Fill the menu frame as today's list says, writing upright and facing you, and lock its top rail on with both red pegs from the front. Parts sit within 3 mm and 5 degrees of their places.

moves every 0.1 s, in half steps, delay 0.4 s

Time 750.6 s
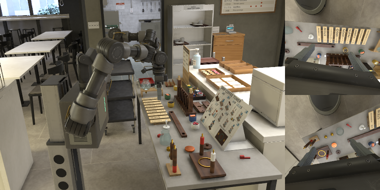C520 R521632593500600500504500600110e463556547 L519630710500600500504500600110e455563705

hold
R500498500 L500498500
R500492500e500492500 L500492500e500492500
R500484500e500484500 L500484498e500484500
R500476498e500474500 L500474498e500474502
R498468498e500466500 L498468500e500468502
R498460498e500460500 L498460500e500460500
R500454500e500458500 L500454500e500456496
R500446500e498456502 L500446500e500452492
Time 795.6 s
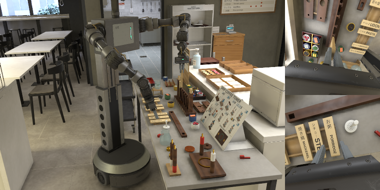C520 R521704678533594504513500401048e453595669 L580650776500600500401500488008e592549827

R514540503 L502552500
R512536503 L500572500
R508526502498500500460 L498586500
R504512500500500500460 L498586500e496566492
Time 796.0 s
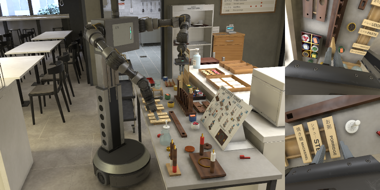C520 R522707678533594505513500401048e454596671 L580655777500600500401500488008e592552826

R500504502500500500460 L500570500e494562494
R500500498500500500464 L500546500
L498526502500500500518
L500510500
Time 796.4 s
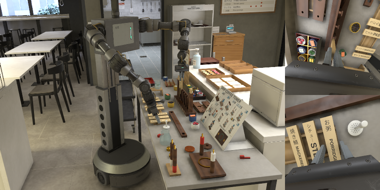C520 R525713679533594504513500401042e458602676 L580670777500600501401500488008e592561824

hold
hold
hold
hold
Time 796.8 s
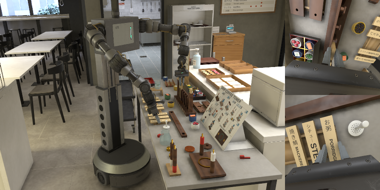C520 R525714679533594505513500401035e458603677 L580679777500600501401500488019e591570823

hold
R498472500 L498476500
R502448506500500498500 L498450498500498500508
R518446539503498486500 L494422494
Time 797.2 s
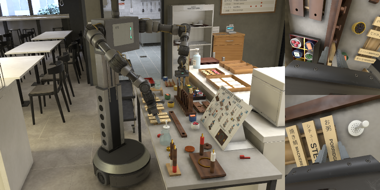C520 R525714679533594505513500401035e458603677 L580679777500600500401500488026e591571822

R530466580505498474500 L487408489500498500500
R539474596508498464500 L473404479500494500500
R541474592508496460500 L462410466500490500500
R542470582508496458500 L456418456500490500500e492444458
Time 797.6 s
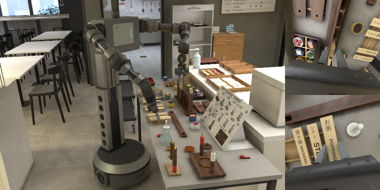C520 R525707679534594504513500401035e457599674 L580672776500600500401500487026e591568824

R540468578510496458500 L457418448500490500500
R540462574510496458500 L459418444502490500500
R539458570508496458500 L463420442502492500500
R537454570508496458500 L467424434500492500500e471432434
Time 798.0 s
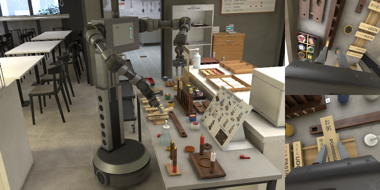C520 R534701700558580511516501401035e450603672 L573651770500600499402500482034e591554820

R535452566510498458500 L471430430500492500500e465430432
R533450562510498458500 L476440425500492500500e465446434
R529450556508496458500 L482452423500494502500
R528448547508496458500 L489468437500494502500
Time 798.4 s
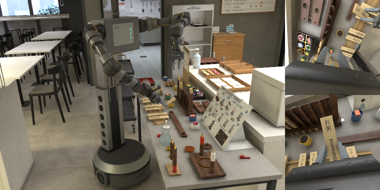C520 R541693713576563516519503402035e447609674 L566637759501600500403501477034e589545812

R526444545510496458500 L494478454
R524442541510496460500 L497490478
R520442535508496460500 L498496494
R516440531508496458500e508530540
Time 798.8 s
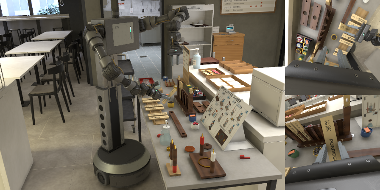C520 R548683725590538521522503402035e445617680 L561625744500600500404500472034e582534799

R513438523508498460500
R513436521510498460500
R513434519510496458500
R517436519508496460500
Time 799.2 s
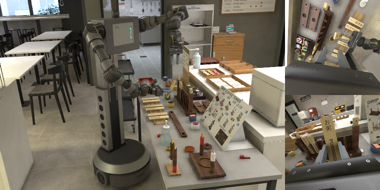C520 R553671733596509526526503403035e445625688 L561623740500600500404500471034e580533794

R521442519508498464500
R529458517505498478500
R535476516503500490500
R526488507
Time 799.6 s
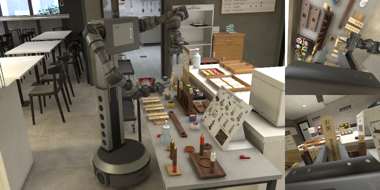C520 R555658737594480528529501404035e447630697 L561623740500600500404500471034e579533794

hold
R500500498
hold
hold
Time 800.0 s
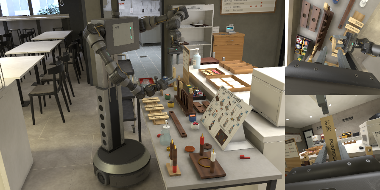C520 R561651740590467528529500404035e453633707 L561623740500600500404500471034e580533794

hold
L502526500
L500552500
L498560500
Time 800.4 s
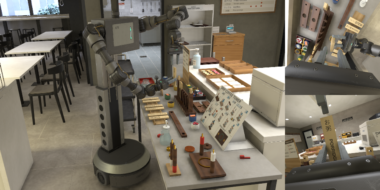C520 R562650740590467527529500404035e454633708 L561623740500600500404500471034e580533794

L498550498502502500500
L500530500
hold
hold
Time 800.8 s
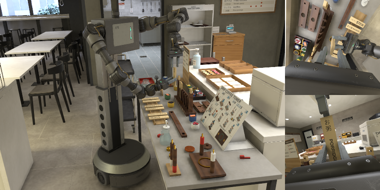C520 R562651741590467528529500404035e454633708 L561630740500600500404500471034e580536793

L498500502498500500466
L500500500
hold
hold
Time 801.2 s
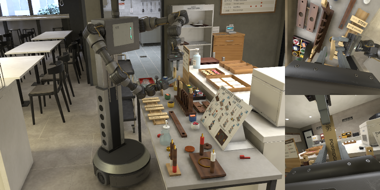C520 R562651740590467528529500404035e454633708 L561635740500600501404500471034e580541791

hold
hold
R500500500500500500513
hold
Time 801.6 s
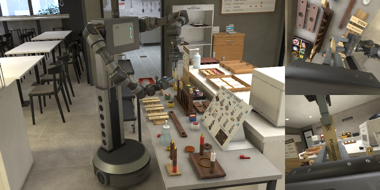C520 R562651740590467527529500404035e454633708 L561635740500600500404500471008e580541792

hold
hold
hold
hold
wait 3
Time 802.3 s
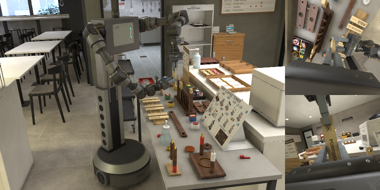C520 R562651740590467527529500404035e454633708 L561635740500600500404500471008e580541792

Re492504500
Re482510501
Re476514503
Re476516505
Re476516505
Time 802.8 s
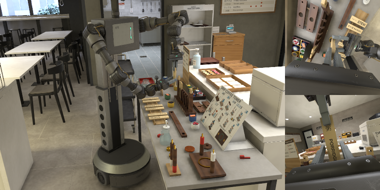C520 R562651740590467527529500404048e454633708 L561635740500600500404500471008e580541792

R484500495 L514500509
R463500488 L535502520500502500500
R462504494499500510500e456500456 L552506547500508500500
R482508509497500524500 L554512577500514500500e530498574
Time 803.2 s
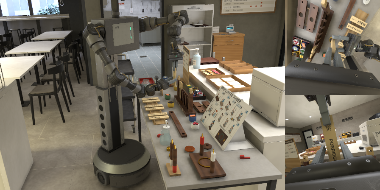C520 R562651740590467527529500404048e448636709 L561635740500600500404500471008e580541792

R505510522494500532500 L557508595500518500500e531490592
R517512529494500538500 L565496597500520500500e529492600
R518516531494500538500 L556514577500516500500e522506579
R514518533492500538500 L536552548500510500500
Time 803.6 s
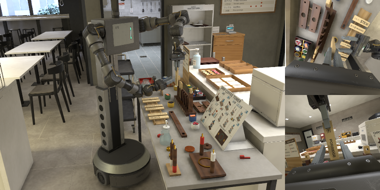C520 R556651739592471527529501404048e441636701 L568636746500600500403500475008e585541802

R504526532492500538500 L517572521
R494530532492500538500 L506564504500502498500
R484534535492502538500 L500540498
R476538541492502540500
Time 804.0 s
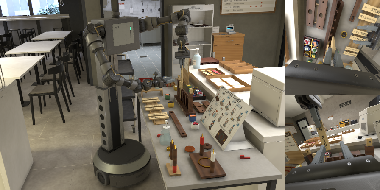C520 R559653744596493528528504404048e442632696 L579637763500600500401500486008e589541816

R468542542492502538500 L498502502500500500500
R462546544492500538500
R456550544492502538500
R450550542490502538500
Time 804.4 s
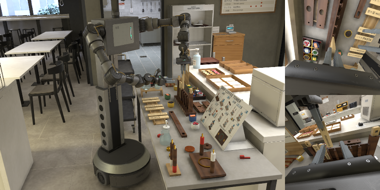C520 R558660751594520527526506404048e446629694 L581650765500600500401500488008e590549816

R444552545490502538500
R441550549490502536500 L500498500
R435550553490502538500
R429548552490502538500
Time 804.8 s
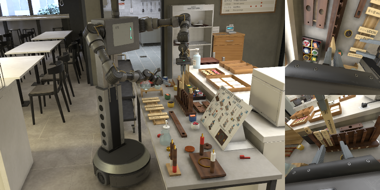C520 R551669760586546524523507403048e448629695 L581650765500600500401500488008e590549816

R423546552490504538500
R419546554490504536500
R415544558490504536500e463554596
R411544558488504535500
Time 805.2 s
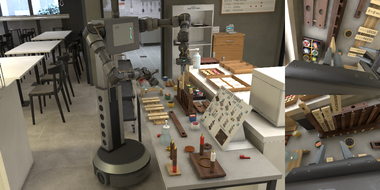C520 R539679770571568518520506402048e450631701 L581650765500600500401500488008e590549816

R415548556490504534500
R423554548490504530500
R448552531493502522500
R475548517
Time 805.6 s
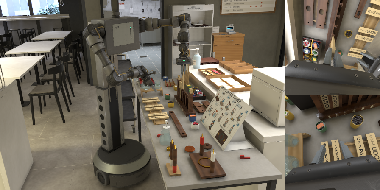C520 R522689781552585511516503401048e446640716 L581650765500600500401500488008e590549816

R494534502
R500516498
hold
hold
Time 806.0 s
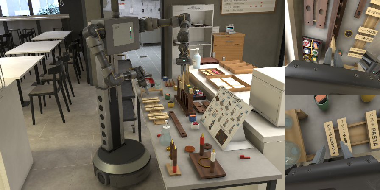C520 R507699791534594505513500401048e439646732 L581650765500600500401500488008e590549816

hold
R500500500
hold
hold
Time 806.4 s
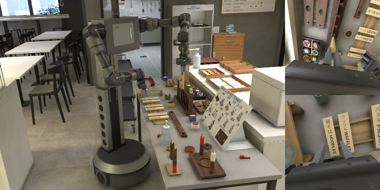C520 R507704791533594504513500401048e441646731 L581650765500600500401500488008e590549816

hold
hold
Re488506505
hold
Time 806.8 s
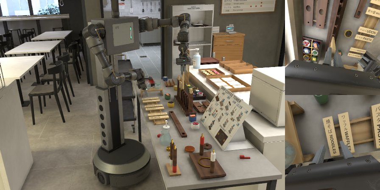C520 R507704791533594504513500401048e441646731 L581650765500600500401500488008e590549816

R500504500e482508509 L500504500
R504514500e490504505 L500518500
R508526500 L502534500
R512534503 L502544500
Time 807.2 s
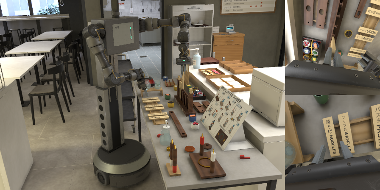C520 R507704791533594504513500401048e439646732 L581650765500600500401500488008e590549816

R514538501 L502554500
R512532501 L500574500
R508522502500500500460e504498508 L498588500
R504512500500500500460 L498584500
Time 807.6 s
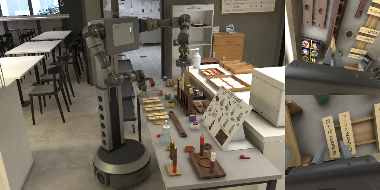C520 R508707791533594504513500401048e438647732 L581655765500600500401500488008e590551815

R500504500500500500460 L500566500
R500500500500500500465 L498542500498500500500e496542500
L500524500498500500518e499530510
hold
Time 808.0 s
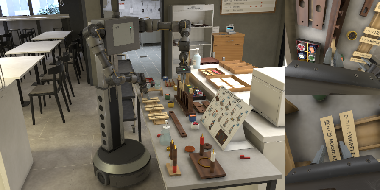C520 R510713791533594504513500401038e442645733 L581671765500600501401500488008e590562812

L500502500
hold
hold
hold
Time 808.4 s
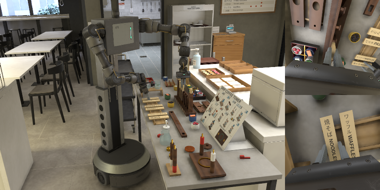C520 R510713791533594504513500401035e441646734 L581679765500600500401500488011e589570812

R500496500 L500496500
R500474500 L500474500
R502448500502500496500 L498446500500500500508
R518436497505500484500 L490418495500498500500
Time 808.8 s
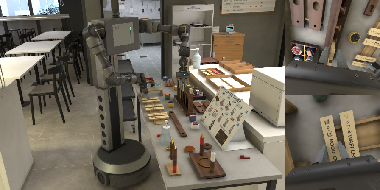C520 R510713791533594504513500401035e441646734 L581679765500600500401500488026e589571812

R536438494506498470500 L480402491502496500500
R546450492508496462500 L467402482502492500500
R546458492510496460500 L455406472500490500500
R549462490510496460500 L450408463500488500500
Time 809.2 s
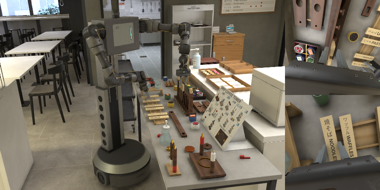C520 R511707791535594505513500401035e440646733 L581672765500600499401500488026e590567813

R547462488510496460500e555448451 L452408458502488500500e484436459
R545462482508496460500e546454462 L456408452502490500500
R543460474508496460500e534464470 L461410444502490500500e473428449
R544458468508498460500e507486476 L465422440500490502500e467428446
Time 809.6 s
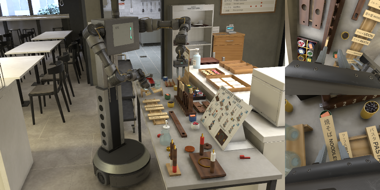C520 R520697790557581511516502401035e448640719 L574652761500600499402500482034e590556813

R544456462510498458500e477508483 L469432436500490500500
R542456454510498458500e463516482 L475448445500494500500
R541454448508498458500 L482464459500496500500
R539454446508496458500e477504479 L493484480
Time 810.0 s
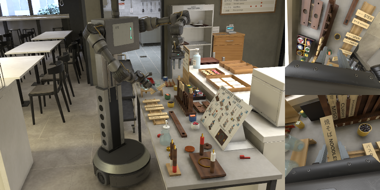C520 R529689786576562517519503402035e458631711 L565633751501600500403501475034e586542804

R541454444508496458500e471508481 L498496494
R541452440510496460500e473508483 L502500500
R537450436510498460500e485502483
R534448430508498460500e495496488
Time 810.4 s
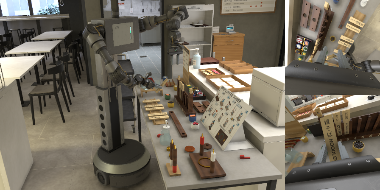C520 R537679776590537522522503403035e453632706 L561624740501600500404501471034e580533795

R534446426508498460500e500496492 L498500500
R536442420508496458500
R536442418510496458500
R538442418510496462500
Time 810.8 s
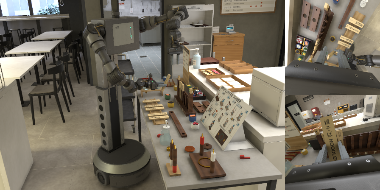C520 R546670764596509526526503403035e449632702 L561623740500600500404500471034e579532794

R542444426508498466500
R544458458505500478500
R540476492
R526490507
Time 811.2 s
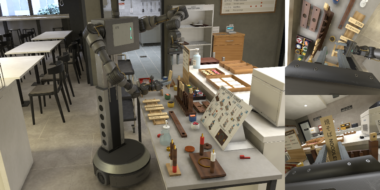C520 R553658747594480528529501404035e449632701 L561623740500600500404500471034e579533794

R510496505500500500500
hold
hold
hold
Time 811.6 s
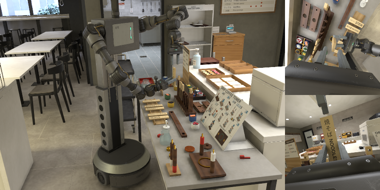C520 R561651740590467528529500404035e454632707 L561623740500600500404500471034e579533794

hold
hold
L500526500
R500500500 L500550500
